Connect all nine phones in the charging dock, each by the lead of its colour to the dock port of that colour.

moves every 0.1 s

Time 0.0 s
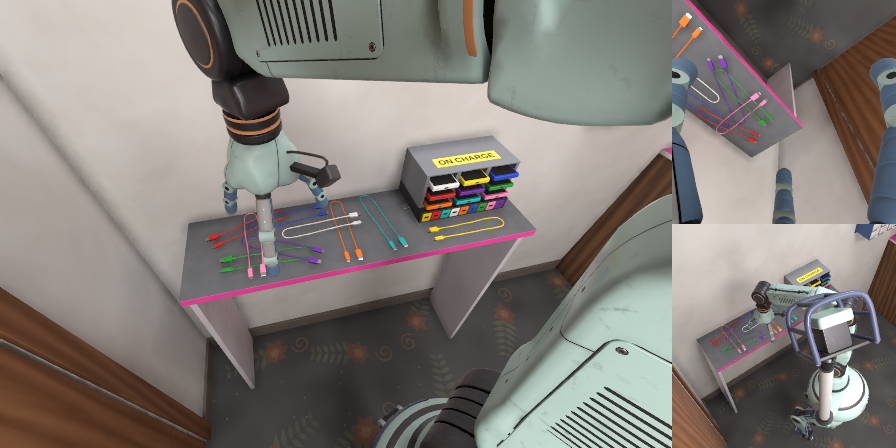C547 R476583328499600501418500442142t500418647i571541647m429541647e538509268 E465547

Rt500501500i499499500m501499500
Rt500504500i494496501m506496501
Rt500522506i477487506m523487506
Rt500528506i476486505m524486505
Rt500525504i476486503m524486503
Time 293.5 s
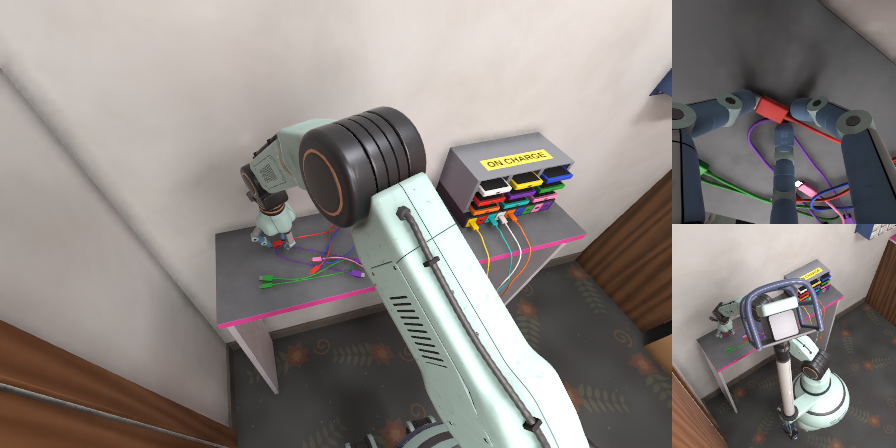C550 R460665375498599510596499529027t500465644i513507647m488507646e505552313 E485550

Rt500502502
hold
Rt500504502
Rt500505502
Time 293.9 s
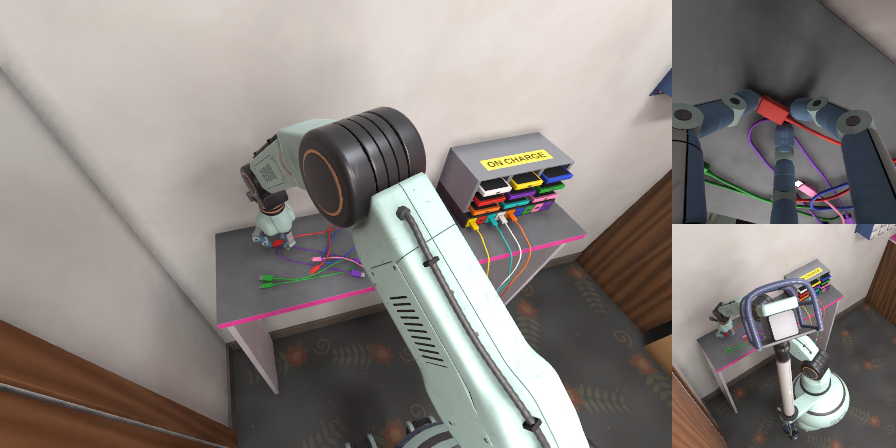C550 R460665375498599510596500529026t500468647i513507647m488508646e505553313 E485550

Rt500506501
Rm499500501
R500505501t500504498m500498501
Rt500502497i484491493m513490496
Rt500499496i483491492m512489496
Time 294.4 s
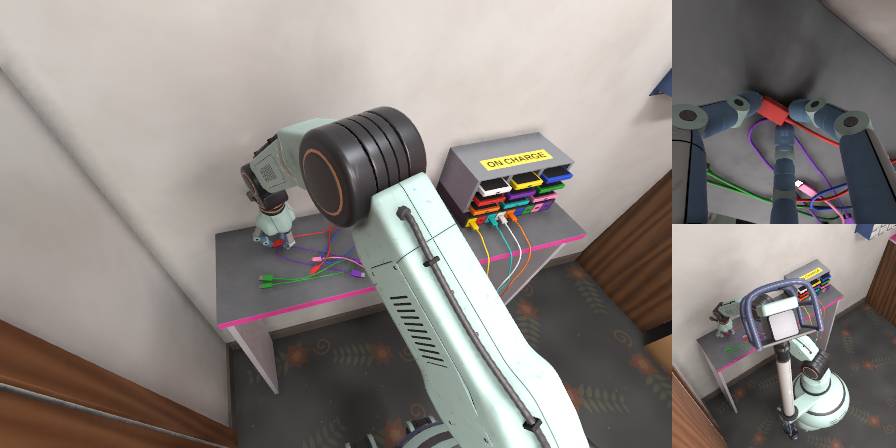C550 R460664375497599510596500529021t500469647i510506646m489506646e505552313 E485550

Rt500497496i483490491m513489495
Ri482490489m515489492
Rt500504499i482490487m516489490
Rt500508501i480492486m519490487
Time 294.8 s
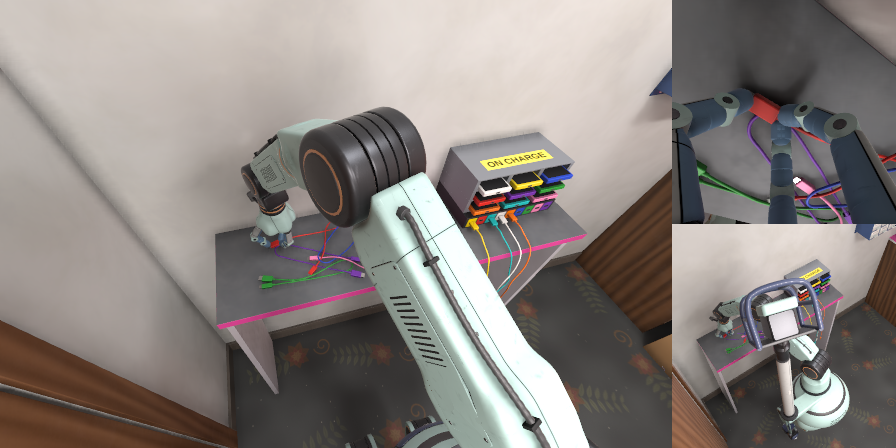C550 R460665375497599510596500529015t500463645i504500644m494500645e505553313 E485550

Ri480494485m521492485
hold
Ri498502499m504501498
Ri498501499
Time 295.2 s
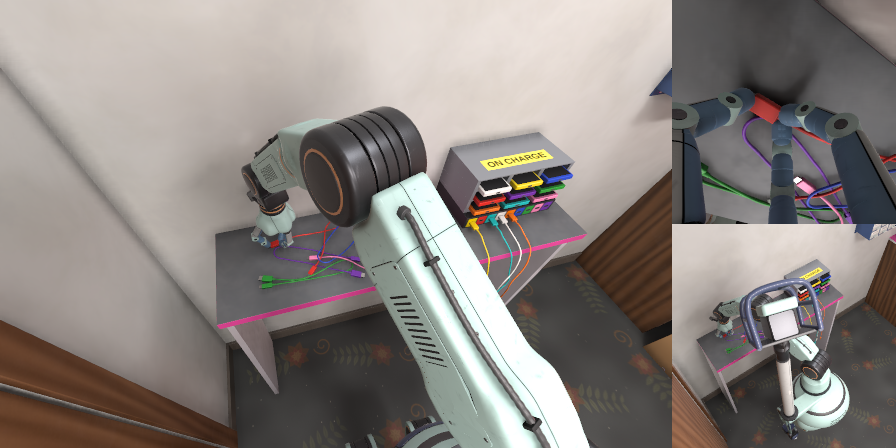C550 R460665375496599510596501529015t500465646i505502644m494502645e505552313 E485550

hold
Ri495499497m507498495
Ri493497496m510496493
R501502500i490496494m512495492
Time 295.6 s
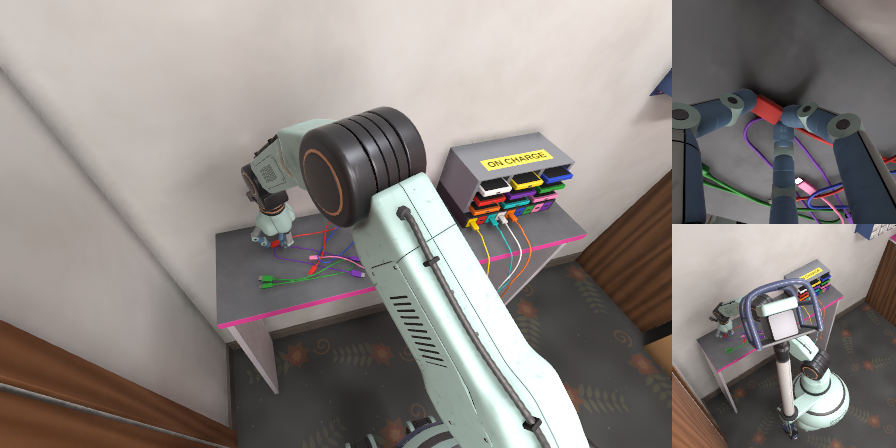C550 R460665375496599510596501529015t500466646i505503644m494503645e505553313 E485550

R501500500i488494493m515494490
R500498500i488494492
R499496500i494497497m511496494
R499497500i497499499m506498497
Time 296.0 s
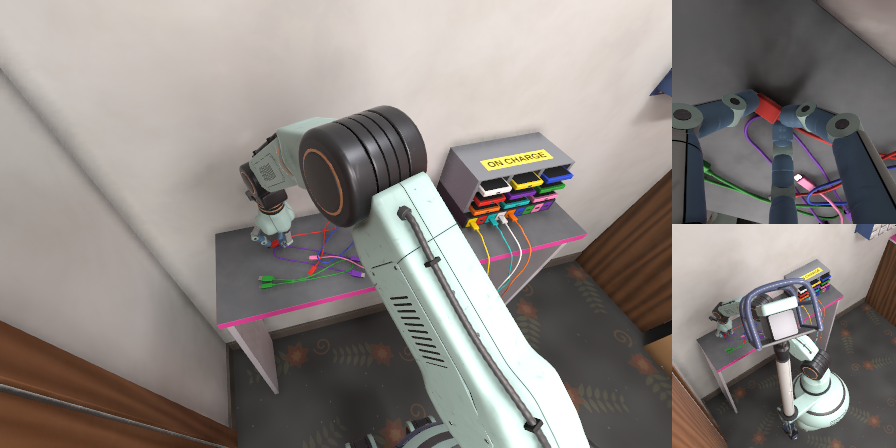C550 R460664375497599510596500529012t500469646i505501644m494502645e505552312 E485550

Rm505499498
Rt500503500m506499497
Rt500503501i494499497m509498495
Rt500504500i492498495m513497492
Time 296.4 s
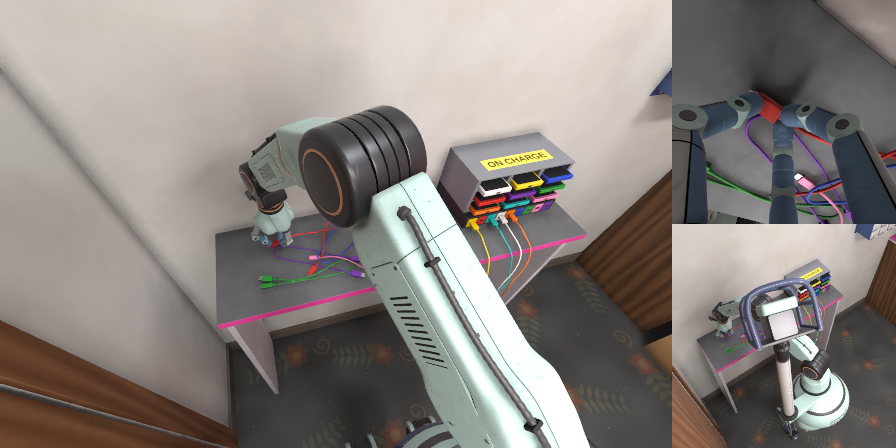C550 R460663375497599510596500529011t500472646i505502644m494503645e505552312 E485550

Ri490498494m515496490
R500500500i493498496
Ri496499498m508498496
Rt500503500i497499499m505498498
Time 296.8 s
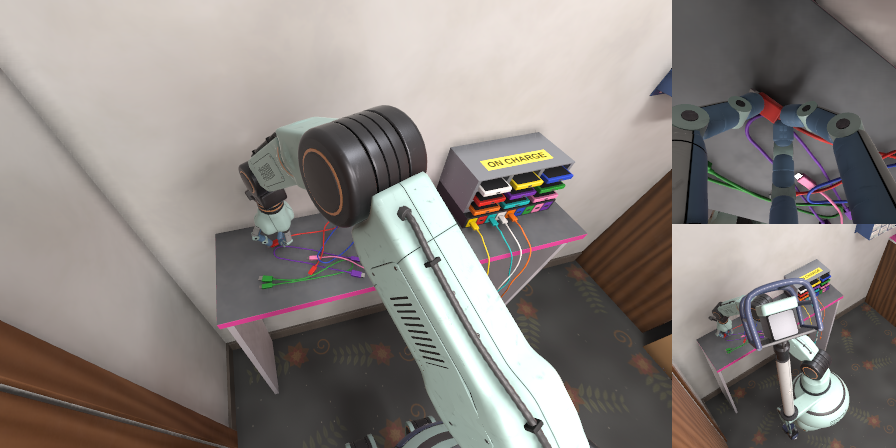C550 R460663375497599510596500529010t500473646i505502644m494503645e505552312 E485550

Rm504499498
Ri495499498m507497496
Ri492497496m510496493
Ri490496494m512495491
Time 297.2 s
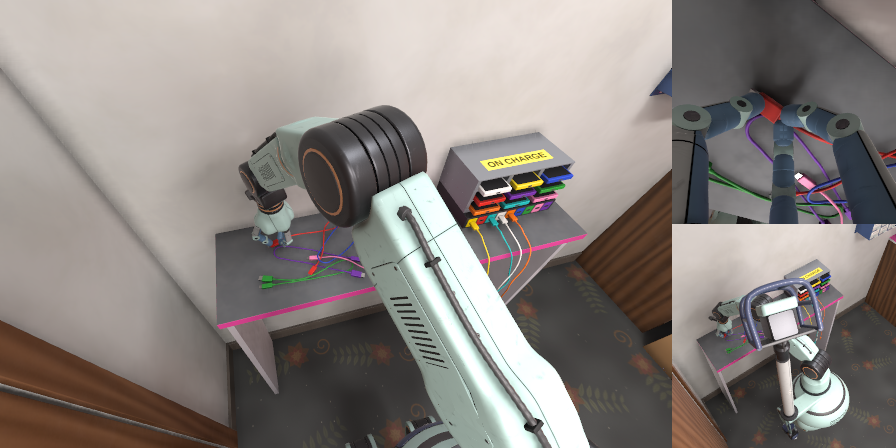C550 R460663375497599510596500529010t500473647i505502644m494503645e505552312 E485550

Ri489496494m514494490
Ri495498497m508497495
Ri496499498m505498497
Ri497499499m504499498
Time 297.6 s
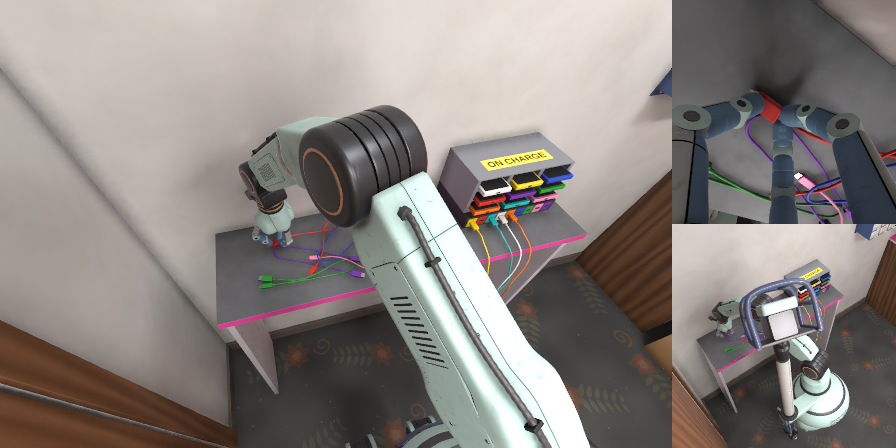C550 R460663375497599510596500529010t500473647i505502644m494502645e505552312 E485550

Ri496499498m507498497
R500500500t500504500i494498497m510497495
Rt500508503i491497495m514495492
Ri490497494m516495490
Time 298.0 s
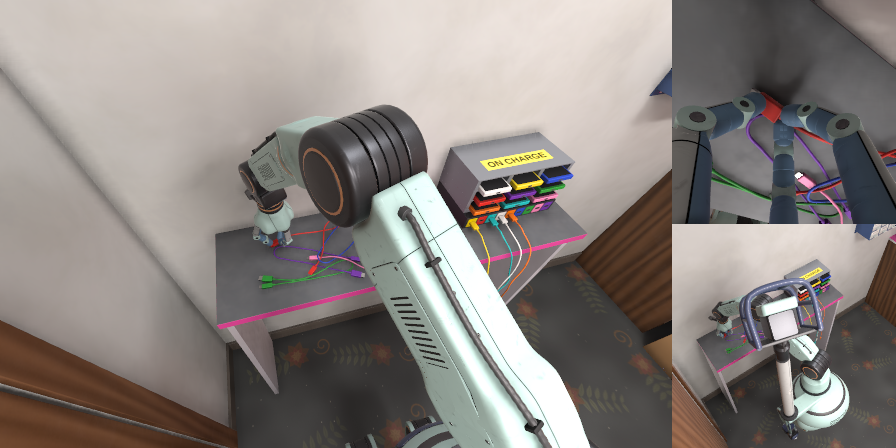C550 R460663375497599510596500529009t500474649i505503645m494503645e505552312 E485550

Ri494498497m513495492
Ri492497495m507497496
Ri488494492m504497497
Ri486493490m505496496
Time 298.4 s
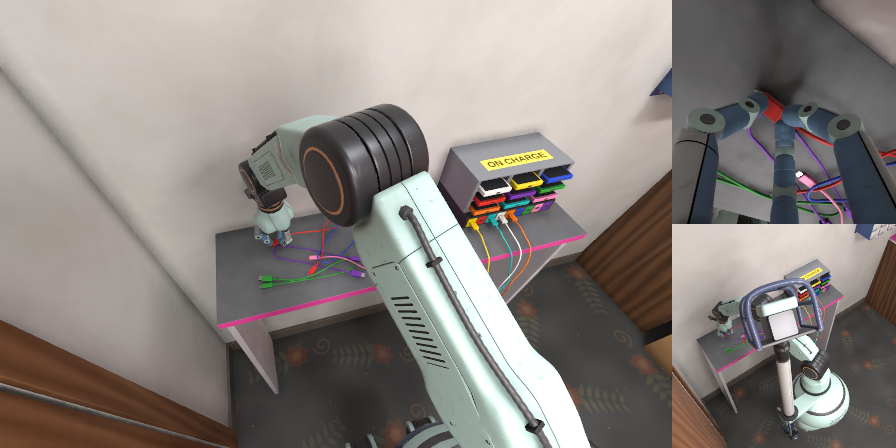C550 R459662375496599510596501529009t500476651i505504645m494504645e505551312 E485550

Ri486492490m508494493
Ri486491490m510492492
Rm513490490
Ri497498498m504498498
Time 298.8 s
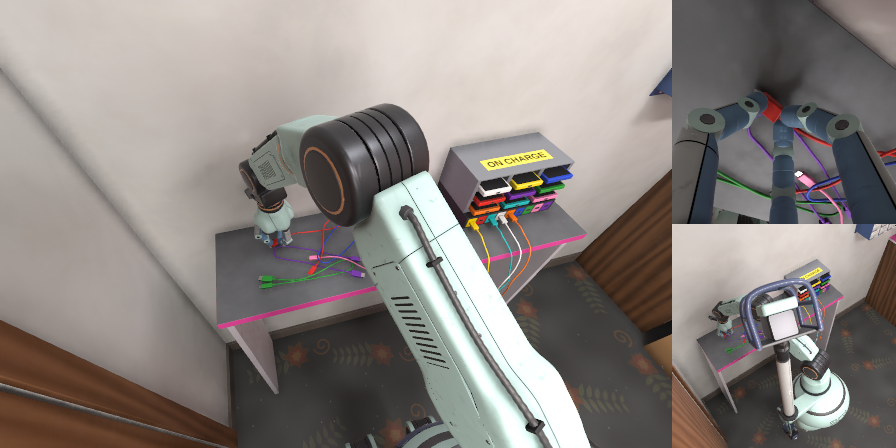C550 R459662375496599510596501529009t500475651i505503645m494503645e505551312 E485550

Rm505498498
Ri496498497m508497496
Ri496496497m511494493
Rm513491491
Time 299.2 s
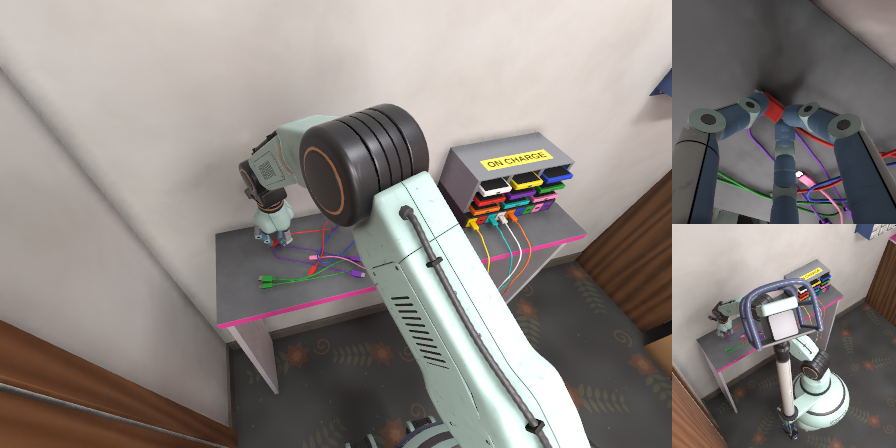C550 R459662375496599510596501529009t500476651i506504645m494504645e505551312 E485550

R500502500t500504499i495497497m513490490
R500500500m513490490
R499499500
R498498500m503498498
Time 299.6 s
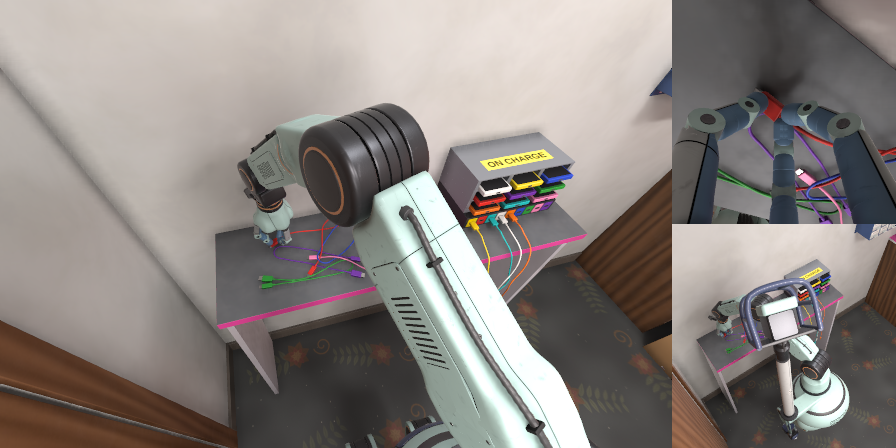C550 R459662375497599510596500528008t500476651i506502645m495502644e505551312 E485550

R498497500m505497496
R499497500i495498497m507497494
R499498499t500504500m510495493
Rt500505500i496498497m512494491
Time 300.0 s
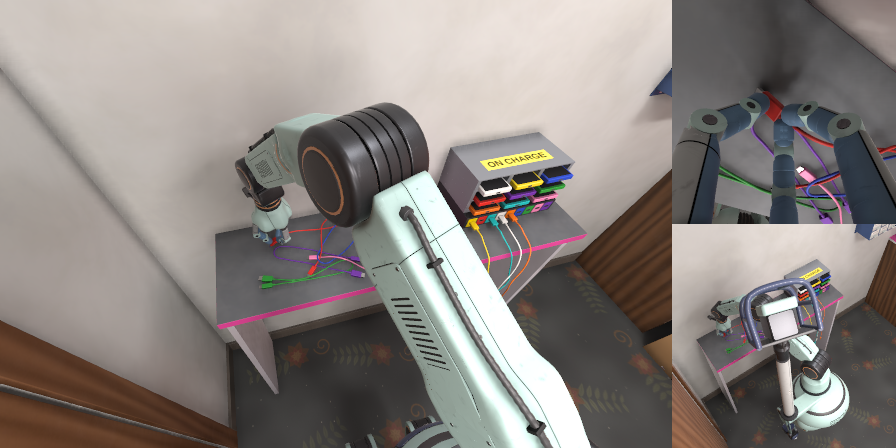C550 R459661374497599510596500529008t500477651i506503645m495503644e505551311 E485550

R500500500t500505501m514493490
Rt500505500i495498497
Rt500493499m503498499
Rt500491498i495498497m504496498
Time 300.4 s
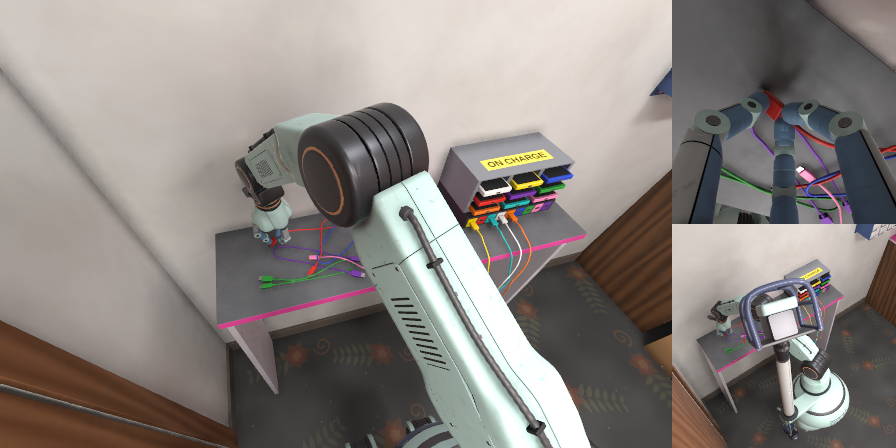C550 R459661375497599510596500529009t500475651i507502645m496502644e505551311 E485550

Rt500491497m506495497
Rt500491497m508495496
Rt500497500i496499498m509496495
Rt500501502m509497494
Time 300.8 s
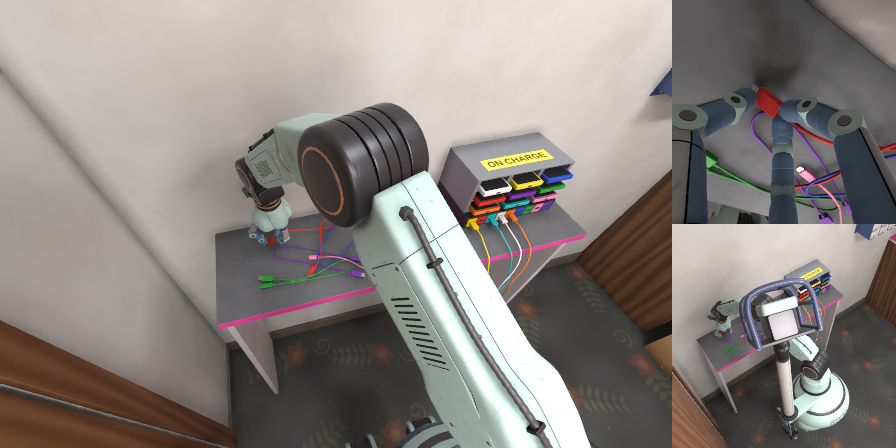C550 R459661375497599510596500529014t500466650i509499644m497500643e505551311 E485550

hold
hold
hold
hold
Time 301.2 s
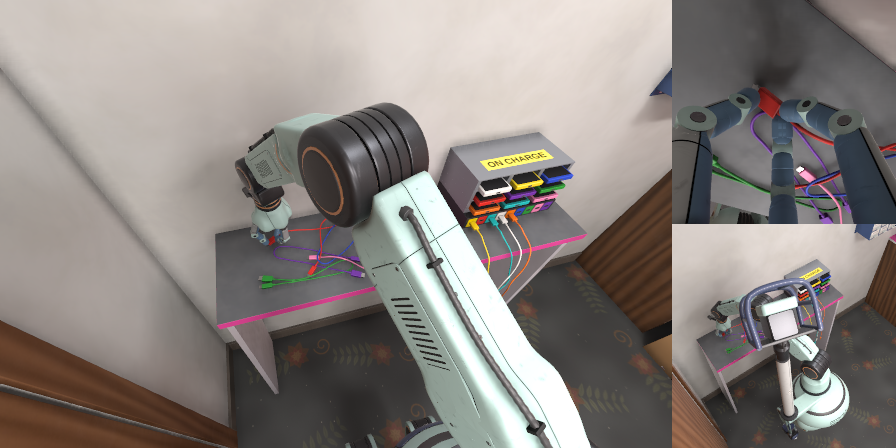C550 R459661375497599510596500529013t500468651i509499644m497500643e505551311 E485550

Rt500521495i495500498m501503499
Rt500522495i496499498m501504499
Rt500522493m502505498
Rt500521491m504501497
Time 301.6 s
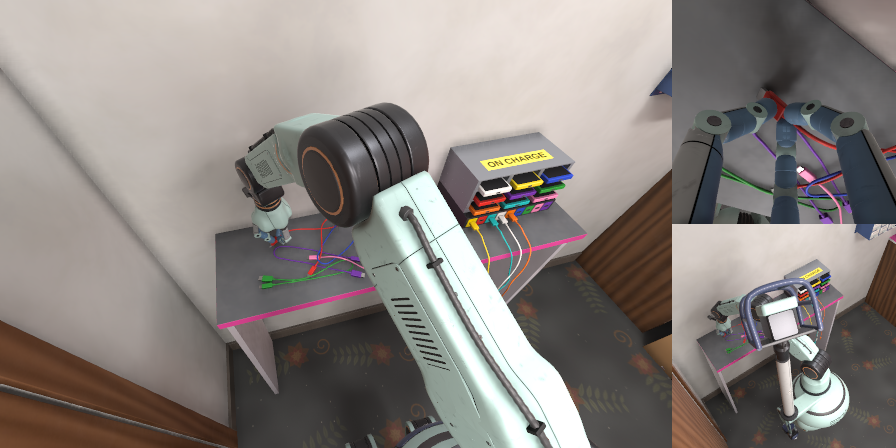C550 R459661375497599510596500529004t500486647i508505645m496506644e505551311 E485550

Rt500521490i497495497m506497495
Rt500519491i497494497m508491494
hold
Rt500494503i497492497
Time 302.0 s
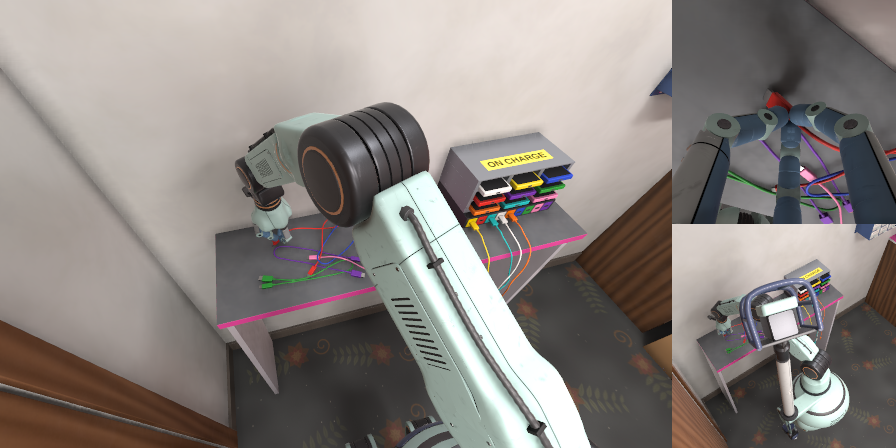C550 R459660375497599510596500529002t500495644i509509646m496510645e505551311 E485550

Rt500488505i496493496m506490494
Rt500485506i496494497
Rt500488504i495498497
Rt500496502m507494495
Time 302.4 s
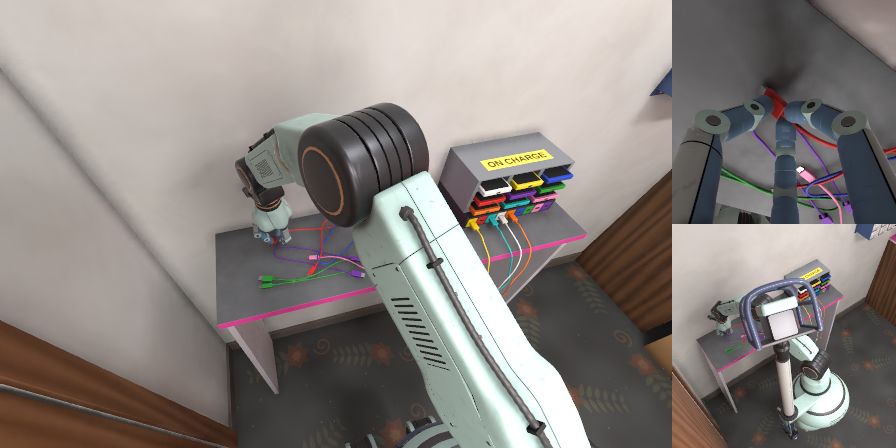C550 R459661374497599510596500529008t500480650i509504645m495504644e505551311 E485550

Rt500507498i495499498m508495495
hold
hold
hold
hold
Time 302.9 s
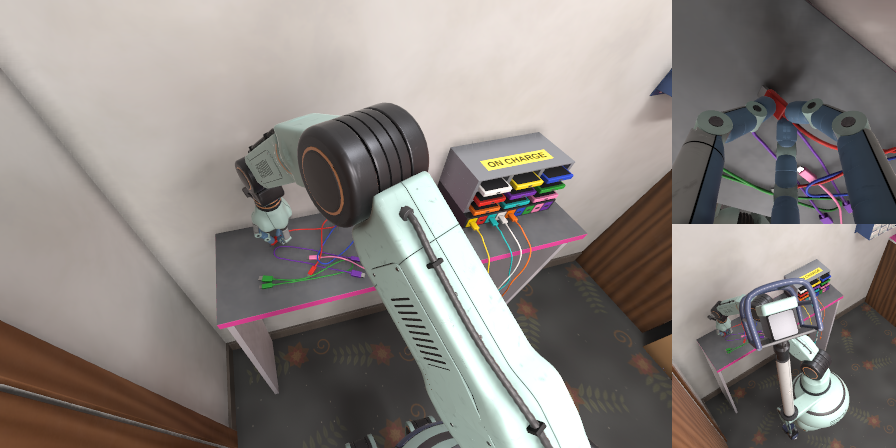C550 R459661375497599510596500529007t500483650i509504645m496505644e505551311 E485550

Rt500510496
Rt500516492m507493495
Rt500520488i496498497m507492494
Rt500521487i496497497m507491494
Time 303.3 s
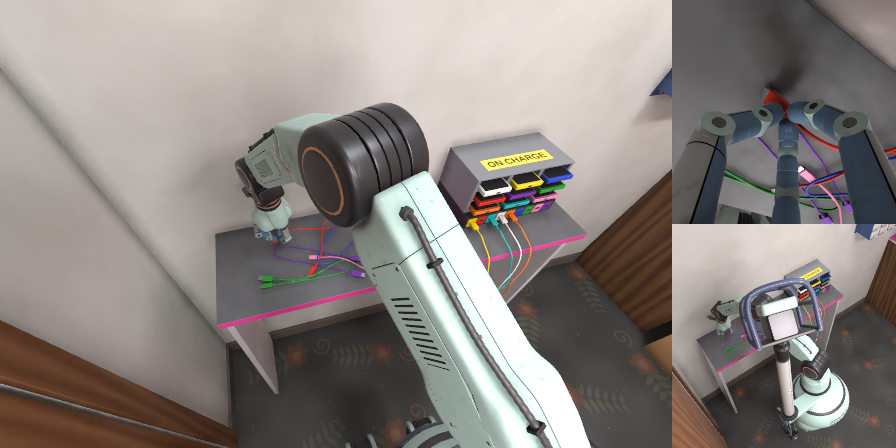C550 R459660375497599510596500529003t500493644i510507646m496508645e505551311 E485550

Rt500518489
Rt500513494
hold
hold
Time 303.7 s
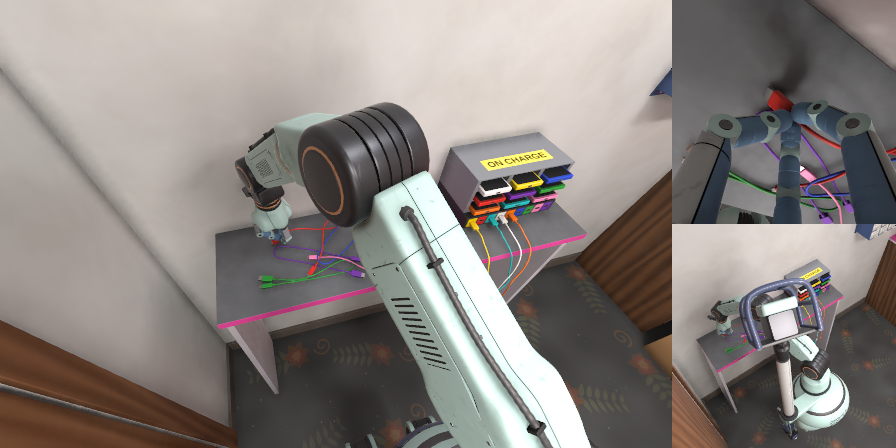C550 R459660374497599510596500529001t500499642i511510647m495510646e505551311 E485550

R500495500
R500490500
R500492500t500487507
Rt500489506i495495497
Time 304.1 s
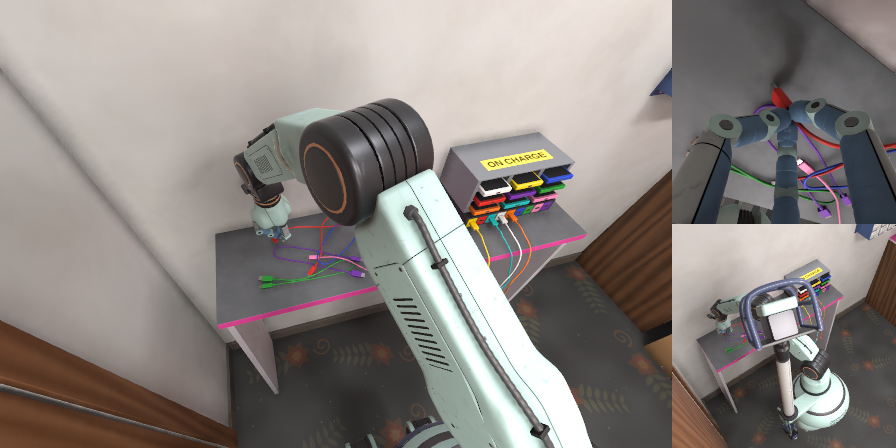C550 R459658374497599510596500529001t500494645i511506646m494505645e505549311 E485550

Rt500492504i496497498
Ri496499498
Rm507494495
Ri496498497
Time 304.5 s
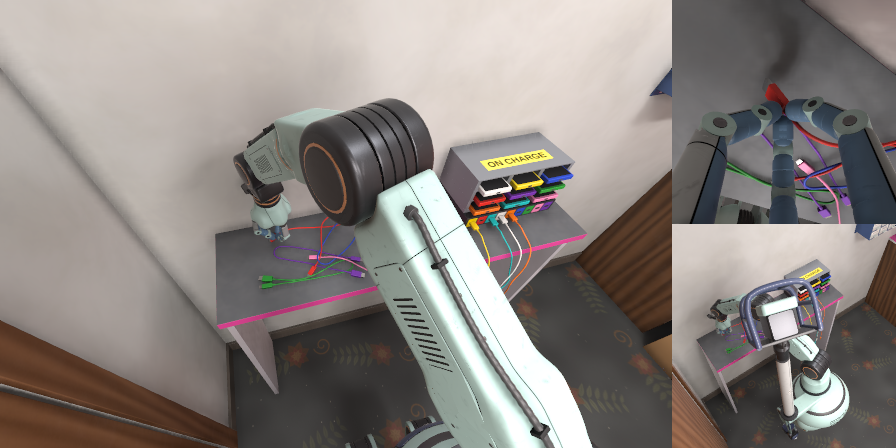C550 R459658374497599510596500529002t500489647i511504645m496501644e505549311 E485550

Rm507494495
Rt500502499m507494495
Rt500503498m507494495
Rt500502498i496499498m506493494
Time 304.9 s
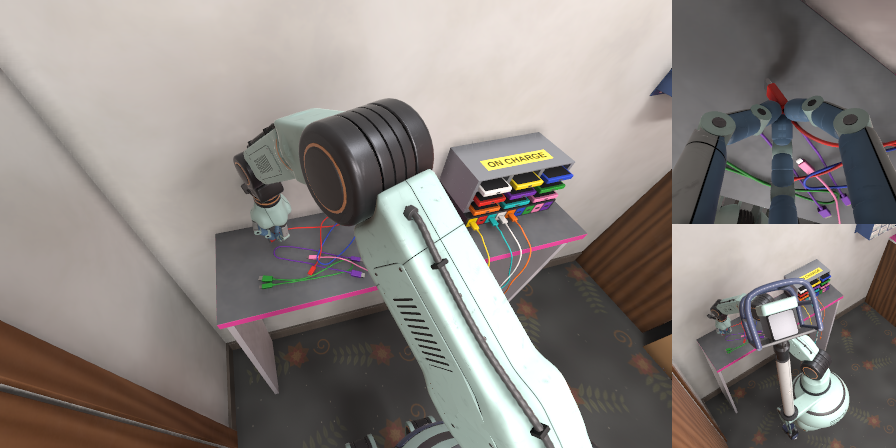C550 R459658374497599510596500529002t500488647i511503645m496500643e505549311 E485550

Rt500502499i496498498
hold
hold
hold
hold
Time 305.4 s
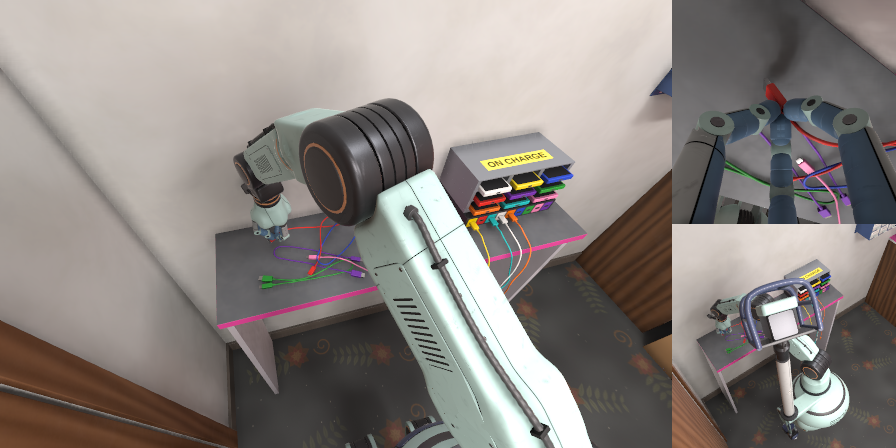C550 R459658374497599510596500529002t500488647i511502645m496499642e505549311 E485550

Ri497498498
hold
hold
hold
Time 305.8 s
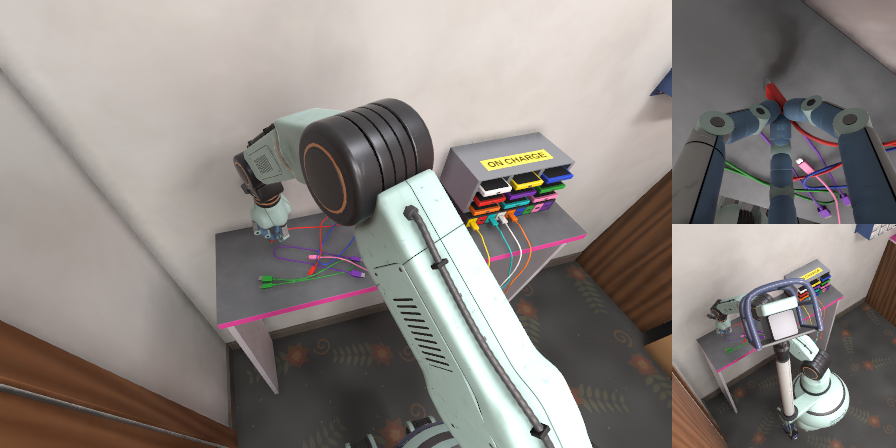C550 R459658374497599510596500529003t500488647i511502644m496499642e505549311 E485550

Rt500506498
hold
hold
hold
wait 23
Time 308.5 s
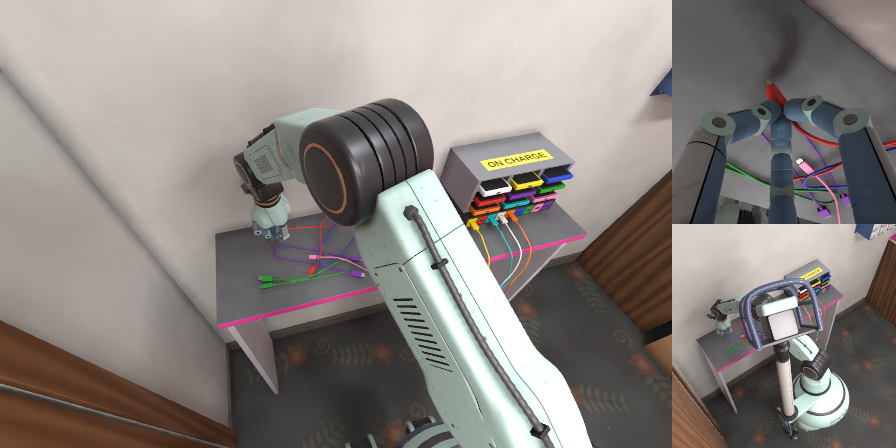C550 R459658374497599510596500529002t500488647i512502645m497499642e505549311 E485550

R497502498
R495504497
R494504497
R493504496
